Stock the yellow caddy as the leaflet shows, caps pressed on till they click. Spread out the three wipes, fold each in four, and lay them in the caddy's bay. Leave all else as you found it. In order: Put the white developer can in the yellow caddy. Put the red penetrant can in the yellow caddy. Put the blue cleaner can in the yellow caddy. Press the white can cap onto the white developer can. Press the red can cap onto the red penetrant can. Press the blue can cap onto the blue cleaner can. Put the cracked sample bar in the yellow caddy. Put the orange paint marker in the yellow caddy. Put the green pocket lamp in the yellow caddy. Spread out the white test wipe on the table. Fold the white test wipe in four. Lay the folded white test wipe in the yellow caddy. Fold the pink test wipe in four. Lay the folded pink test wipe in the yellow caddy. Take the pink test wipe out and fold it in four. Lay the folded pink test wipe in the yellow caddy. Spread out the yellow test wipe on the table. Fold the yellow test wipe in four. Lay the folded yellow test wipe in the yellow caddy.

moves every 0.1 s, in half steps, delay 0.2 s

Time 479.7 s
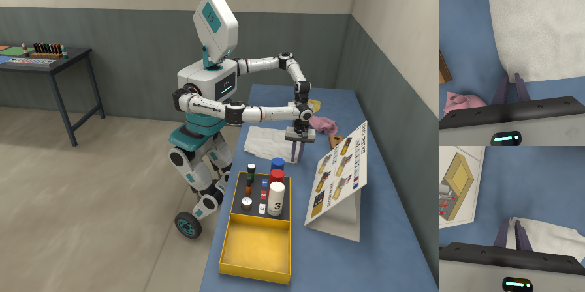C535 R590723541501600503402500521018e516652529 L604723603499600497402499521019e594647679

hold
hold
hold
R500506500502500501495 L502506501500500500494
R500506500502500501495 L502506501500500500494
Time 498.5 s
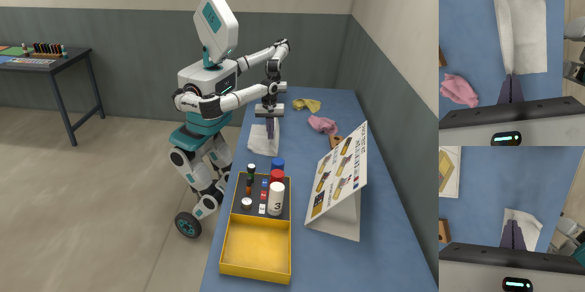C535 R558702557512599501403512520002e489636511 L572701618510599494403511520002e589632693

R462524510 L463526508501502498500
R465524508499500497500 L468524507
R471524506 L474524505499500497500e501494487
R475524506499500497500 L478524506498500496500
R478526506500500496500 L480524507
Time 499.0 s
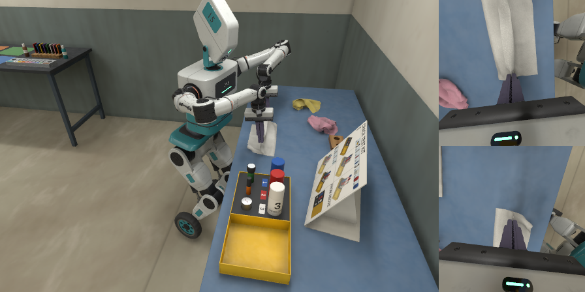C535 R548708560514599500403513521002e483639508 L562708621512599494403513521002e590632690

R481526505500500496500 L481526505499500497500
R481524505499502495500 L482524503499500495500
R479524504 L481524505499500495500
R479524504499500497500 L481524505500502496500
R484522504499500497500e490506494 L484524504499502497500
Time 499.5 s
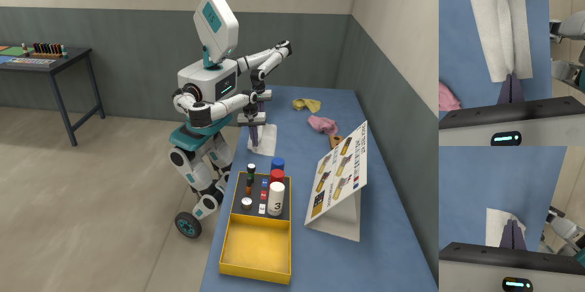C535 R542715561518598499404518521002e480642505 L557715622516598493404517521002e591633685

R486520504500500496500e489502496 L486518504499500497500
R489514503499500497500 L490512501499500497500
R493508500 L496508500
R497502501500500500500
hold
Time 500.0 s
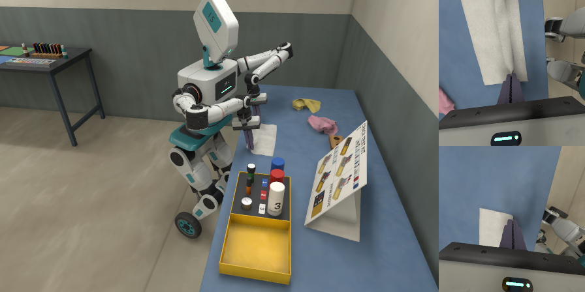C535 R538720562521598499405521522002e478643504 L553720623519598492404521521002e591634679

R500500500
hold
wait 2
R500500500500500500522 L500500500500500500522
hold
hold
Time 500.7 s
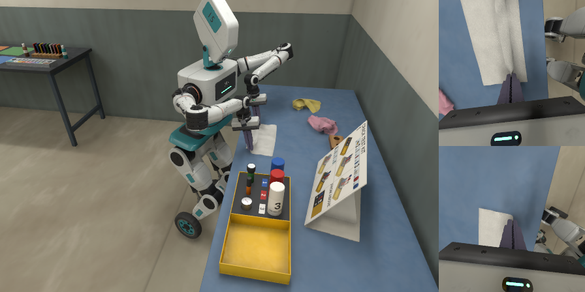C535 R538721562521598499405521521002e478643504 L553720623519598492404520521002e591634680

hold
hold
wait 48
L498500499
R495502501501500503500 L493502500501500503500
R486502504500500507500 L486504504501500505500
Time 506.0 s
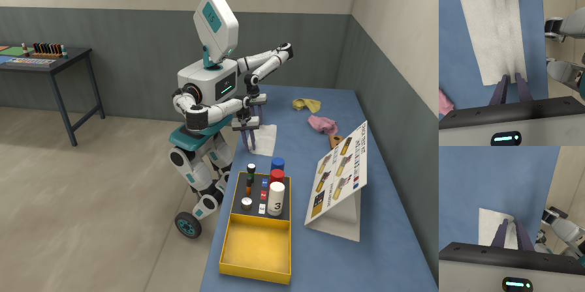C535 R538721562521598499405521521024e478643504 L553720623519598492404520521024e591634679

R479504504501500510500 L478504506501500510500
R476504505503500511500 L473504507502500513500
R474504505503500511500 L471504506503500511500
R474502505501500510500 L473502503504500509500
R474500505502500508500 L484500500
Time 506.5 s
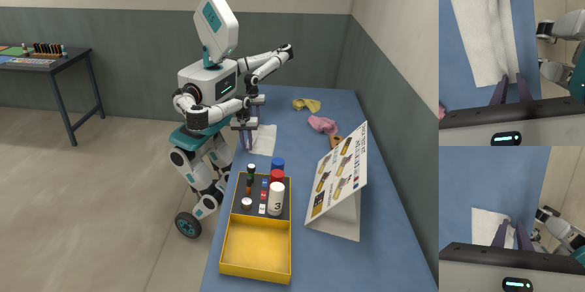C535 R532721563512599501403512522024e478643504 L547721624511599494403512522024e592636679

R476498505502500508500
R486498504
R496500502 L502500501
hold
hold
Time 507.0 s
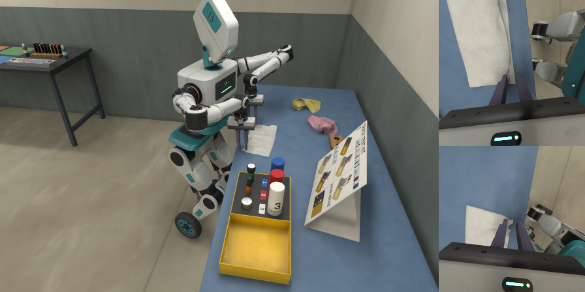C535 R527721564507600502403507522024e477643504 L545721624509600495403509522024e592636678

R496498500501500505500 L492500502501500505500
R490496501504500509500 L485498503502500513500
R486494504504500514500 L477498503503500518500
R485490503504500516500 L474496505504500521500
R490482501504500514500 L479486504503500515500e500500516
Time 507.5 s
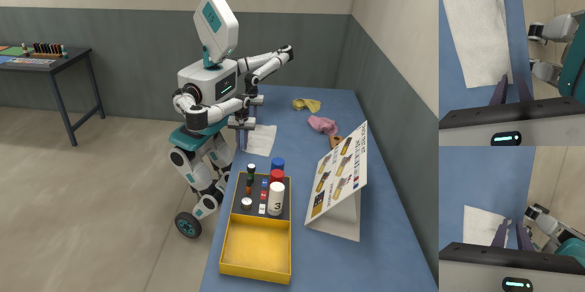C535 R525721565501600504402500522024e478643504 L542721625500600497402501522024e593638681

R496474500 L489474503502500508500e496486511
R499470502501500503500 L496464502
R500468500 L500460500
R503474499 L500470500
R501484498 L500482500
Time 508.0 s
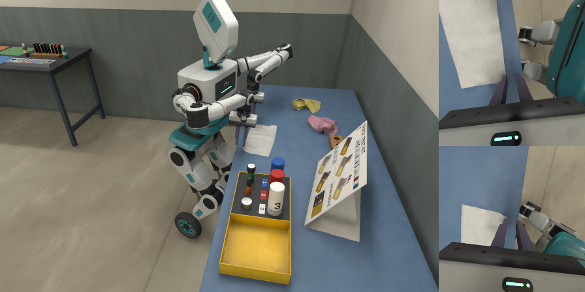C535 R524713565494600506403493522024e478640505 L539714626493600498403493522024e592635684

R500492500 L500490500
hold
hold
hold
R500500500500496500500 L505500499500496500500
R500500500498490499500 L510498494500492500500
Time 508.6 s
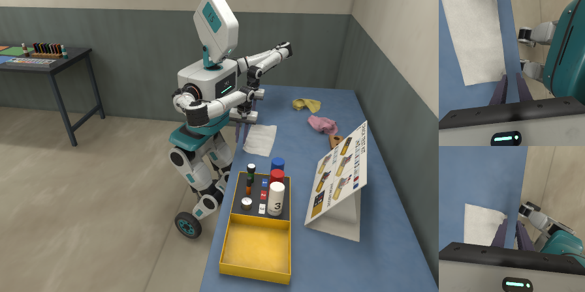C535 R524711565494600506403493522024e478639505 L539711626493600498403493522024e591634685

R501498498497482498500 L517496491503486499500
R502498497498474496500e502492504 L522494490504480498500
R502498497498470496500 L527494490502478497500
R501496498498468496531 L528492488502476497518
R501496498497468498500 L529492487504476498500
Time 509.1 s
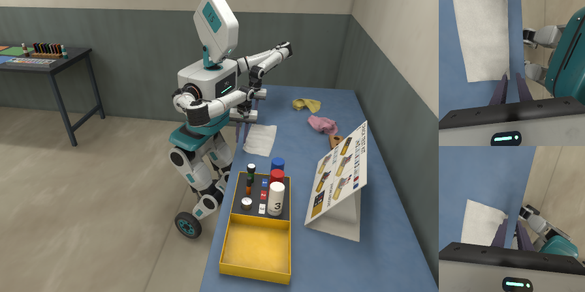C535 R525711564495600503401495509024e479639506 L543710624493600499401494512024e591634685

R502496497495468497500 L529492487504476498500
R502496497496468495500 L529494487503476495500
R501496498498468496500 L529494487503474495500
R502496497498468496500 L529492487504474498500
R504496498498468496500 L529492487504476498500e496488495
